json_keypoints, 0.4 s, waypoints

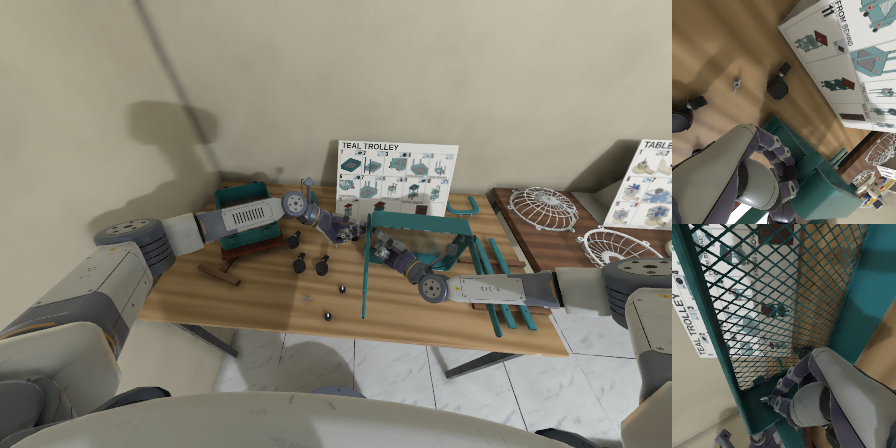R 558 -79 147, 47 81 34, 64 -6 -76, 0, tips 18 42 124, 21 53 126, 6 45 63, -10 43 56, -22 42 51. L 569 -35 158, -5 -100 0, -19 1 98, 14, tips 16 -32 125, 24 -63 126, 6 -59 125, -10 -42 57, -22 -42 51. Base. Head 5 49. Camera 127 6 677, 65 5 -76, 8 -100 0
{"right": {"points": [501.0, -177.3, 106.5, 551.1, -78.9, 154.6, 564.0, -80.1, 139.4], "thumb": [17.6, 41.7, 124.0], "index": [21.4, 53.3, 126.1], "middle": [6.2, 44.8, 62.9], "ring": [-9.9, 43.0, 55.8], "little": [-22.2, 41.9, 51.2]}, "left": {"points": [574.6, 84.5, 157.2, 565.6, -35.1, 174.2, 571.9, -35.5, 140.9], "thumb": [16.1, -32.0, 124.7], "index": [24.0, -62.6, 125.8], "middle": [6.5, -59.1, 125.2], "ring": [-9.9, -41.5, 56.6], "little": [-22.1, -42.0, 51.3]}, "base": [0.0, 0.0, 0.000], "head": [0.082, 0.859]}

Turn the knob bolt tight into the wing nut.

{"right": {"points": [507.4, -177.9, 100.4, 552.2, -79.6, 153.7, 566.4, -80.5, 139.7], "thumb": [23.6, 57.1, 118.0], "index": [19.9, 33.6, 117.0], "middle": [6.2, 44.3, 63.6], "ring": [-9.9, 43.1, 55.4], "little": [-21.9, 41.9, 51.2]}, "left": {"points": [574.5, 83.9, 157.8, 560.5, -35.5, 164.7, 576.9, -36.4, 152.6], "thumb": [15.6, -42.9, 121.2], "index": [23.0, -54.7, 123.8], "middle": [6.0, -54.5, 123.1], "ring": [-9.9, -42.8, 56.0], "little": [-21.7, -42.1, 51.1]}, "base": [0.0, 0.1, 0.000], "head": [0.083, 0.859]}
